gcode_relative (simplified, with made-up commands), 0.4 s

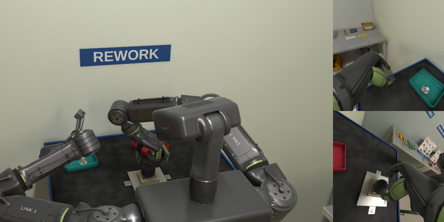R 457 -11 87, -1 -1 -100, -28 -96 1, 58, tips 15 10 125, 24 83 126, 6 83 125, -10 40 66, -21 39 60. L 479 304 126, 61 -10 -79, -17 -99 0, 13, tips 15 -27 124, 15 -66 126, 6 -44 74, -10 -40 66, -22 -39 60. Base. Camera -625 340 867, 84 -31 -45, -32 -95 6

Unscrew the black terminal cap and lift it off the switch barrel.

T1 G91 G1 X0.6 Y0.3 Z-4.1 A0.0 B0.0 C0.0 S48.2
T1 M100 (thumb) -0.1 5.4 0.0
T1 M100 (index) 0.0 -5.2 0.0
T1 M100 (middle) 0.0 -5.2 0.0
T2 G91 G1 X-0.4 Y-0.3 Z0.2 A-0.1 B-0.1 C0.2 S13.1
